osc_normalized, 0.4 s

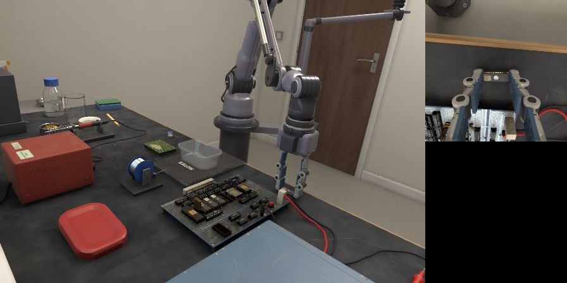R 439 113 882, 0 1 -100, 66 75 1, 36. Camera 1088 -69 1237, -93 -1 -37, -4 100 6

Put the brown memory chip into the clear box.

[-0.055, -0.110, 0.399, -0.001, 0.000, -0.013, 0.42]
